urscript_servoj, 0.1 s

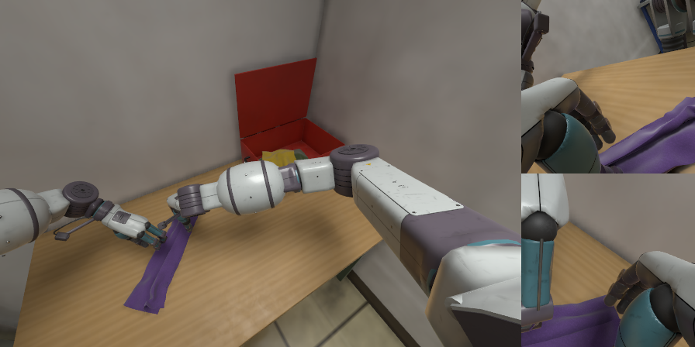R joints 74 19 -98 101 28 -59 73, 588 186 875, 0 9 -100, 89 46 4, 71, tips 21 12 153, 30 104 155, 6 104 155. L joints 84 62 -109 94 138 -60 -106, 505 286 884, -7 -20 -98, 34 92 -21, 33, tips 22 -31 153, 30 -84 155, 6 -86 155. Torso joints 563. Base. Head -12 45. Camera 114 -17 1546, 69 -15 -71, -21 -98 0
servoj([1.2973, 0.3316, -1.7100, 1.7629, 0.4869, -1.0310, 1.2820]) # right
rq_move(103) # right
set_thumb([0.021, 0.012, 0.153]) # right
set_index([0.030, 0.104, 0.155]) # right
set_middle([0.006, 0.104, 0.155]) # right
servoj([1.4696, 1.0877, -1.8954, 1.6396, 2.4065, -1.0479, -1.8433]) # left
rq_move(184) # left
set_thumb([0.022, -0.031, 0.153]) # left
set_index([0.030, -0.084, 0.155]) # left
set_middle([0.006, -0.086, 0.155]) # left
set_torso([0.563])
set_base([0.000, 0.000, 0.0000])
set_head([-0.2114, 0.7861])

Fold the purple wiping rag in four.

servoj([1.2713, 0.3149, -1.6893, 1.7747, 0.4336, -1.1460, 1.4151]) # right
rq_move(93) # right
set_thumb([0.021, 0.010, 0.153]) # right
set_index([0.030, 0.106, 0.155]) # right
set_middle([0.006, 0.106, 0.155]) # right
servoj([1.4508, 1.0549, -1.8715, 1.5705, 2.4646, -1.0879, -1.8924]) # left
rq_move(220) # left
set_thumb([0.022, -0.040, 0.151]) # left
set_index([0.030, -0.078, 0.153]) # left
set_middle([0.006, -0.081, 0.154]) # left
set_torso([0.562])
set_base([0.000, 0.000, 0.0001])
